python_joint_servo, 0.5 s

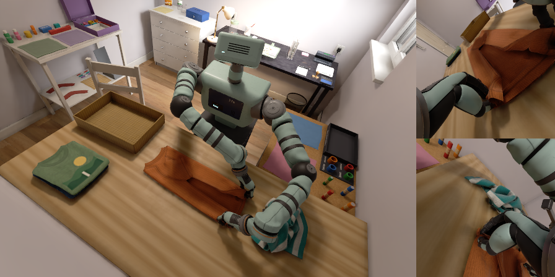R joints 113 2 -91 73 -107 45 -160, 404 275 14, 0 1 -100, 33 94 1, 7, tips 14 34 100, 18 51 103, 3 57 103. L joints 69 61 -49 69 144 -97 -43, 571 274 13, 0 -1 -100, -1 100 -1, 8, tips 14 -33 100, 18 -52 103, 3 -56 103. Torso joints 205. Base. Camera 873 245 794, -62 -24 -75, -49 86 12
right.servo_j([1.980, 0.043, -1.590, 1.273, -1.868, 0.777, -2.790])
right.gripper.move(0.007)
right.move_thumb(0.014, 0.034, 0.100)
right.move_index(0.018, 0.051, 0.103)
right.move_middle(0.003, 0.057, 0.103)
left.servo_j([1.208, 1.064, -0.856, 1.201, 2.506, -1.686, -0.744])
left.gripper.move(0.008)
left.move_thumb(0.014, -0.033, 0.100)
left.move_index(0.018, -0.052, 0.103)
left.move_middle(0.003, -0.056, 0.103)
torso.move(0.205)
base.move(0.000, 0.000, 0.000)

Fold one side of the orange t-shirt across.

right.servo_j([1.980, 0.053, -1.594, 1.293, -1.877, 0.776, -2.776])
right.gripper.move(0.010)
right.move_thumb(0.014, 0.029, 0.103)
right.move_index(0.018, 0.052, 0.104)
right.move_middle(0.003, 0.055, 0.105)
left.servo_j([1.207, 1.059, -0.858, 1.207, 2.496, -1.679, -0.739])
left.gripper.move(0.010)
left.move_thumb(0.013, -0.030, 0.103)
left.move_index(0.018, -0.051, 0.104)
left.move_middle(0.003, -0.054, 0.104)
